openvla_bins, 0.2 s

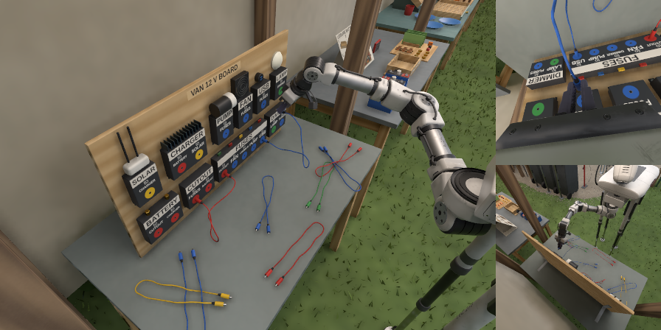R 131 -218 1194, -39 44 81, -60 55 -58, 11. Base. Camera 946, -1 -73 -68

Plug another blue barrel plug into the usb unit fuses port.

127 128 129 128 127 127 0 128 128 128
